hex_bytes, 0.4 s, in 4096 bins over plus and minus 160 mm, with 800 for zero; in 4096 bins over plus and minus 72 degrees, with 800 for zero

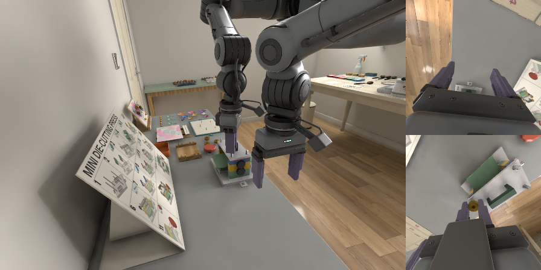R 72 305 545, 0 100 0, 32 0 95, 24. L 153 293 366, 0 100 0, -97 0 -23, 83. Base. Camera 439, -3 42 90, 100 7 0

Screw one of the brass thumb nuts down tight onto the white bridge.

7FC8068817FA804800DC58008008008008008001D7800800800
